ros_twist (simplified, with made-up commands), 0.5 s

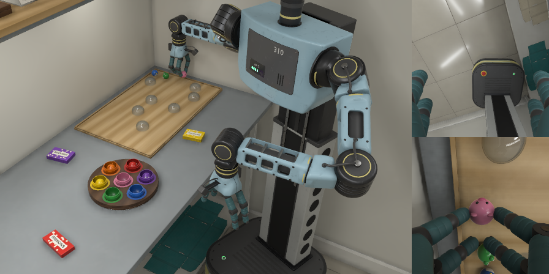R -52 -671 61, 0 0 -100, 93 38 0, 23, tips 18 -18 131, 19 21 131, -19 11 128, -19 -10 128. L 410 150 135, 0 0 -100, 0 -100 0, 112, tips 19 66 131, 19 -66 131, -19 -66 131, -19 66 131. Base. Camera 1042 808 1051, -52 -61 -59, -77 64 2

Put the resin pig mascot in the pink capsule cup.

right_twist: {linear: {x: 0.138, y: 0.103, z: 0.006}, angular: {x: -0.01, y: 0.00, z: -0.26}}
right_gripper: {position: 0.009}
right_thumb: {thumb_x: 0.000, thumb_y: 0.000, thumb_z: 0.000}
right_index: {index_x: 0.000, index_y: 0.000, index_z: 0.000}
right_middle: {middle_x: 0.000, middle_y: 0.000, middle_z: 0.000}
right_ring: {ring_x: 0.000, ring_y: 0.000, ring_z: 0.000}
left_twist: {linear: {x: 0.000, y: 0.000, z: 0.000}, angular: {x: 0.00, y: 0.00, z: 0.00}}
left_gripper: {position: 0.112}
left_thumb: {thumb_x: 0.000, thumb_y: 0.000, thumb_z: 0.000}
left_index: {index_x: 0.000, index_y: 0.000, index_z: 0.000}
left_middle: {middle_x: 0.000, middle_y: 0.000, middle_z: 0.000}
left_ring: {ring_x: 0.000, ring_y: 0.000, ring_z: 0.000}
cmd_vel: {linear: {x: 0.000, y: 0.000}, angular: {z: 0.000}}
